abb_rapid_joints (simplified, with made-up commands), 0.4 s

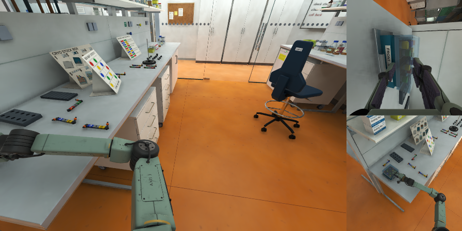R joints 14 76 -73 98 -132 42 -60, 784 483 70, 48 81 -33, 17 29 94, 42. Torso joints 606. Base. Camera 238 -32 453, 76 -29 -57, -36 -93 0
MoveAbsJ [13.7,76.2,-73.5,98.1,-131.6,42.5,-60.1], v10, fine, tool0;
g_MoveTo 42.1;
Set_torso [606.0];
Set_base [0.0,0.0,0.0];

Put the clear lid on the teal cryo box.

MoveAbsJ [14.6,76.5,-73.4,99.3,-131.0,43.4,-59.9], v20, fine, tool0;
g_MoveTo 58.3;
Set_base [0.0,-0.1,0.0];
